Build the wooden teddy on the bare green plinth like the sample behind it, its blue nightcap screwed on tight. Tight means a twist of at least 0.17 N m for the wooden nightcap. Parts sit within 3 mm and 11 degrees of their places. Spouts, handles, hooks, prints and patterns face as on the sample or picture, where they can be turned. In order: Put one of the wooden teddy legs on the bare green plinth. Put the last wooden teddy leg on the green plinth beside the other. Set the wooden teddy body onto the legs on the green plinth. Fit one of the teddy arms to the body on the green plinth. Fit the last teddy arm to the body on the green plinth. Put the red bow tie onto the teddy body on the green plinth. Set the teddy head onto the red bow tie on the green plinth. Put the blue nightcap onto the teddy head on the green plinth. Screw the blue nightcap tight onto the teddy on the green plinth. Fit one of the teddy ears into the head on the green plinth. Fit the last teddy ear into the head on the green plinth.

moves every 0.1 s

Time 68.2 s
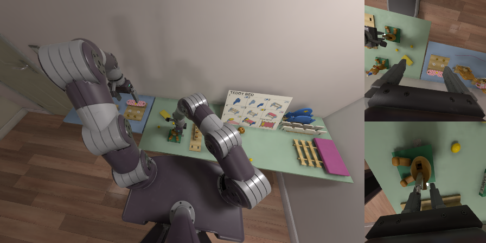C559 R495714353504600500515499599026e509595323 L420637365500600499401500513094e441543309

R507486499
R517479504500500502500
R527475509500500503500
R538477515500500503500
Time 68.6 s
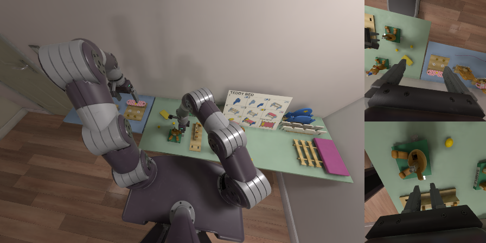C559 R501707355502600500516499599026e515588324 L421637365500600499401500513094e441543309

R545483520
R548492523
R548501524500501500500
R547511523
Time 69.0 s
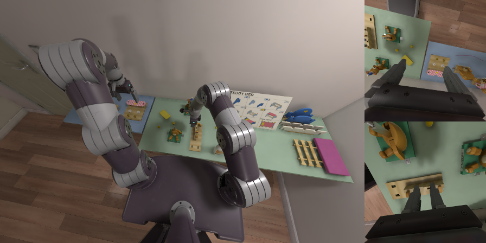C559 R520703364500600500516500599026e529586329 L420637365500600499401500513094e440543309

R543517521
R534515516
R523510511
R511506505
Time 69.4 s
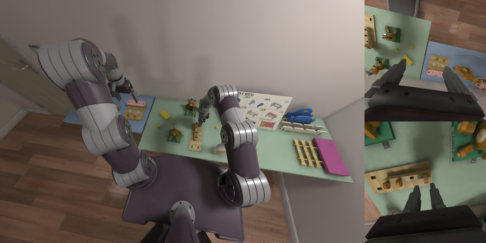C559 R534709371500600500516500599026e538593333 L420637365500600499401500513094e440543309

R503504501
R500502499
R500501499
hold
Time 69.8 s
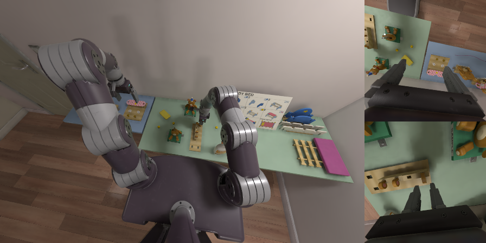C559 R535710372500600500516500599026e539594334 L420637365500600499401500513094e440543309

hold
R501504499
R501509498
R501514498
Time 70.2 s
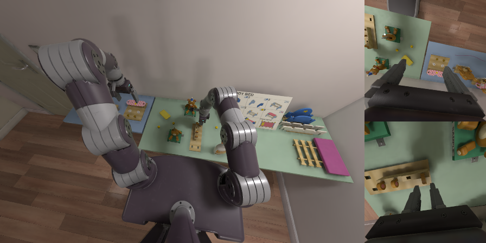C559 R535712372500600500516500599026e538596334 L420637365500600499401500513094e440543309

R501517499
R501515499
R501509498500500500474
hold
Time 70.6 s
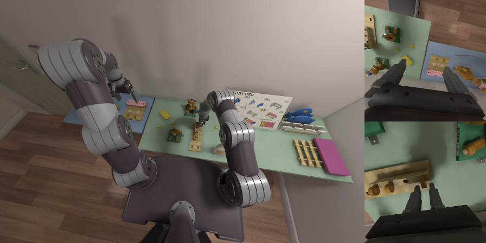C559 R535718371500600500516500599010e538601335 L420637365500600499401500513094e440543309

hold
hold
hold
R501496499
R500491499500499500500
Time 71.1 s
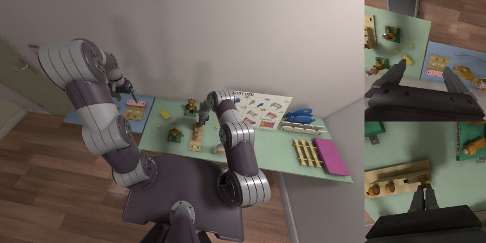C559 R535718371500600500516500599009e538601335 L420637365500600499401500513094e440543309

R498482501500495500500
R496474504500490500500
R491469510500481501500
R487467514500472500500
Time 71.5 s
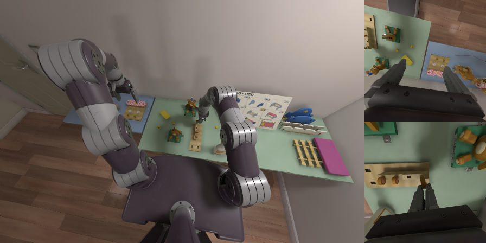C559 R532707374500600500496500600009e537594334 L420637365500600499401500513094e440543309

R485467517500466500500
R483468516500463500500
R478473513500462500500
R473480506500462500500
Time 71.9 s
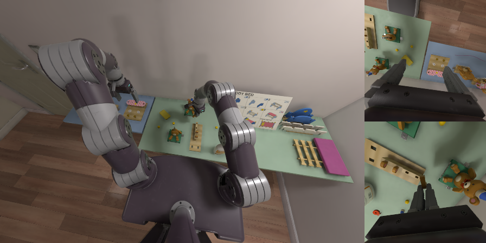C559 R524695381500600500446500584009e533589332 L420637365500600499401500513094e440543309

R467488500500462500500
R463495494500462500500
R461499491500462500500
R460499491500462501500
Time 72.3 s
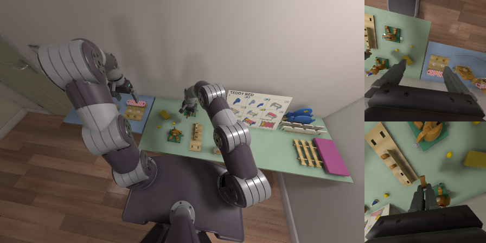C559 R508693379501600500409501542009e525589330 L420637365500600499401500513094e441543309

R460499491500463501500
R460499490500463500500
R460499490500463500500
R460499491500462501500
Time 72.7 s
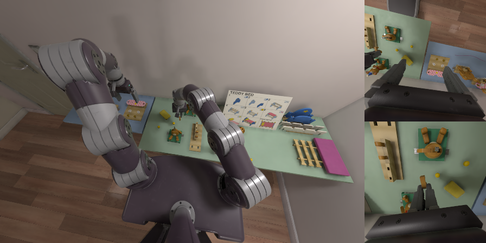C559 R491693376500600500401501489009e515591327 L420637365500600499401500513094e441543309

R460499491500462501500
R461500490500462500500
R463501489500462500500
R466504487500463501500
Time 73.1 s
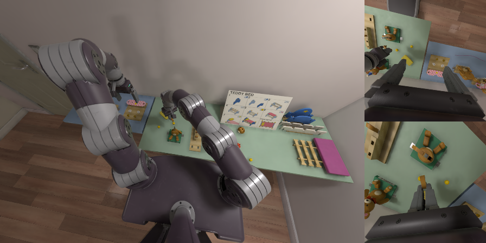C559 R475694372501600500421500438009e506597323 L420637365500600499401500513094e441543309

R473510482500463501500
R480517477500462500500
R487521473500464500500
R491522473500467500500
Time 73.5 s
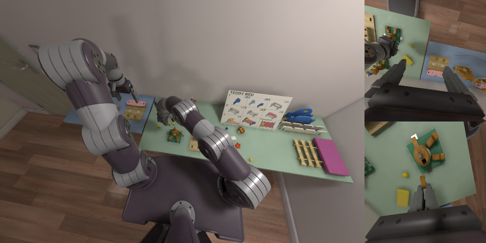C559 R467702362501600500463500407009e500600320 L421637365500600499401500513094e441543309

R494517479500474501500
R497511485500483501500
R499504493500492500500
R500501497500497500500
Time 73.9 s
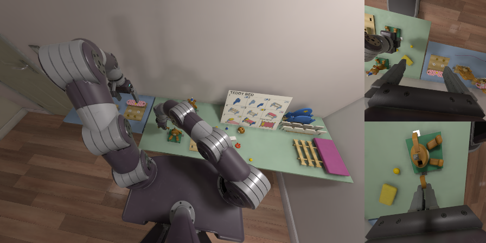C559 R465706358500600500484500401009e498602318 L421637365500600499401500513094e441543309

hold
hold
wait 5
R504499498
R509500498500500501500
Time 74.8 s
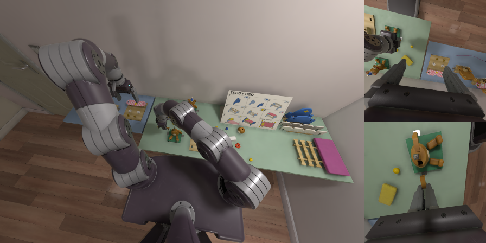C559 R465706358500600499484499401009e498601318 L421637365500600499401500513094e441543309

R515500497
R518501497500501502500
R516501497
R511500497
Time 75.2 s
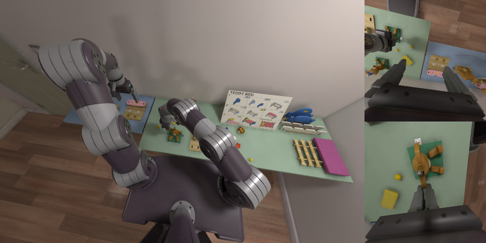C559 R471707357498600499484499401009e501598319 L421637365500600499401500513094e441543309

R506500498
R502501499
R501503499
R501505499
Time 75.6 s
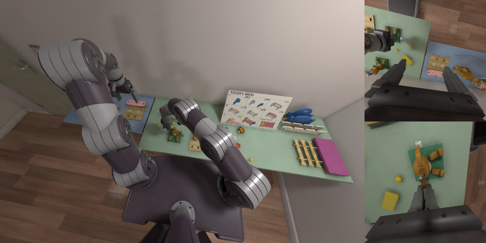C559 R473708357498600499484499401009e501598319 L420637365500600499401500513094e441543309

R501506499500500501500
R500506499
R500505499
R501503499
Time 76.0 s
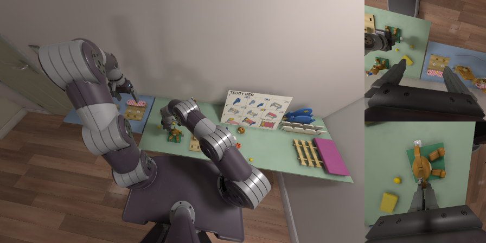C559 R473711357497600499484499401009e501600320 L421637365500600499401500513094e441543309

R501501499
hold
hold
hold
R501500499
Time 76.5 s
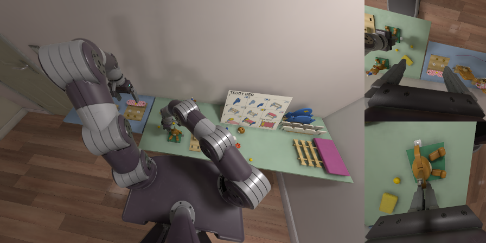C559 R473711357497600499484499401009e501601320 L421637365500600499401500513094e441543309

R501502499
R501505499
R501507499
R501506499
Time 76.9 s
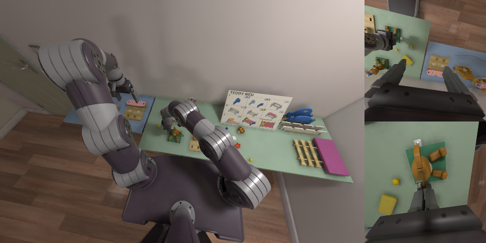C559 R473713357498600499484499401009e501603320 L421637365500600499401500513094e441543309

R501505499
hold
R501504499500500501517
hold
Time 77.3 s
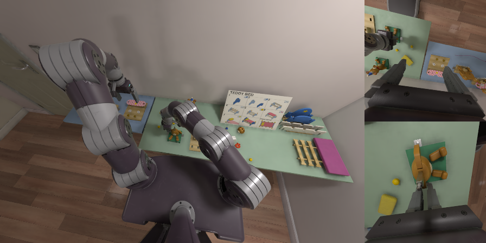C559 R473714357498600499484499401026e501603320 L420637365500600499401500513094e441543310

hold
hold
R500497498
R499492499
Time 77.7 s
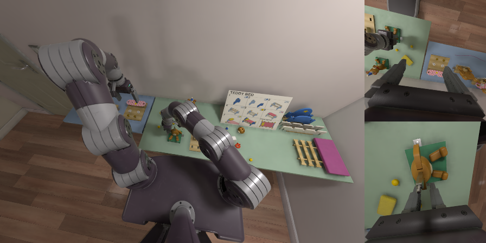C559 R473714356497600499484499401026e501604320 L421637365500600499401500513094e441543309

R498486499
R504477498500503499500
R513471496500507499500
R527468494500512499500
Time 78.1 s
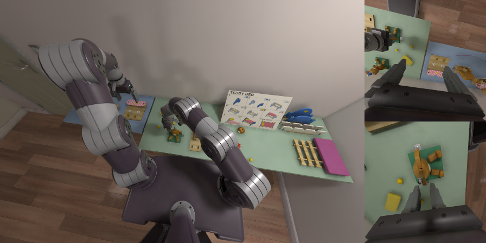C559 R475705356498600500477499403026e502596319 L421637365500600499401500513094e441543309

R540469491500516499534
R548470490500518498500
R551471489500519498500e526460500 Le500501501
R551471489499519499500
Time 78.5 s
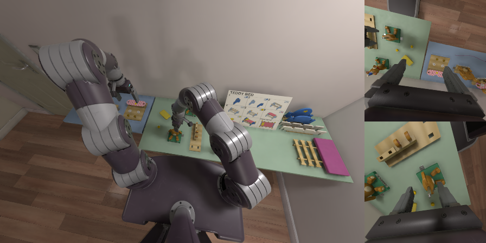C559 R494693352499600501453500412060e511578319 L420637365500600499401500513094e441543309

R551471489499519499500
R551471489499519499500
R551472489499519499500
R552474489499519499500
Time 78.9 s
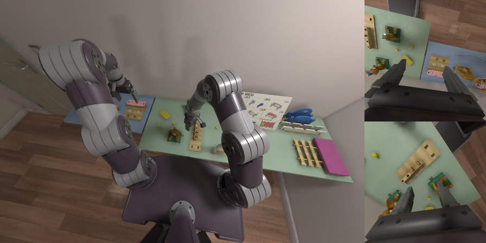C559 R514681348499600500432500427060e525564316 L420637365500600499401500513094e440543309

R553478489500518499500
R555485488500519499500
R555492488499519499500
R557497488499519499500
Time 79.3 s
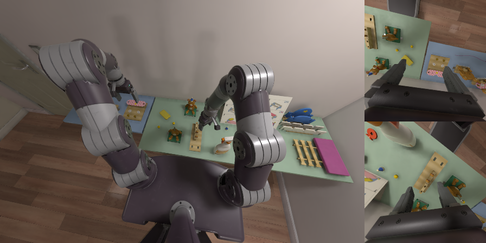C559 R536676344499600500415500448060e539556312 L420637365500600499401500513094e440543309

R558499487500518499500
R558500487500518499500
R559499487500519499500
R559499487499519499500
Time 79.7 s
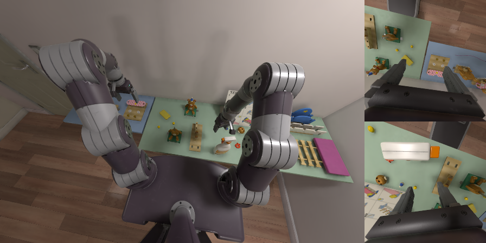C559 R560676339499600500404499472060e554555310 L420637365500600499401500513094e440543309

R558500487500519499500
R557501488500519499500
R556504488500519499500
R549514489499519499500
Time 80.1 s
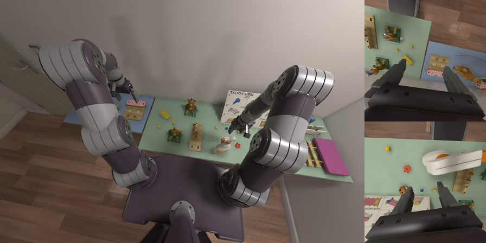C559 R582677334499600501400499498060e568555307 L420637365500600499401500513094e440543309

R540526490499519499500
R531538493500519499500
R525547495500519499500
R521552494500519499500
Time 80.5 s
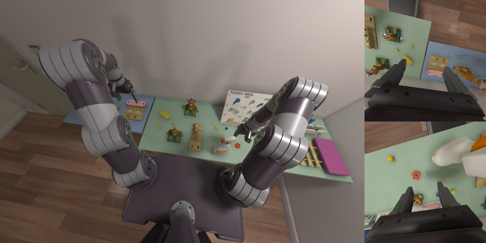C559 R594694332499600499403499525060e581568312 L420637365500600499401500513094e440543309

R521553494501519499500
R520551495501518499500
R518547495500516499500
R514536496500512499500
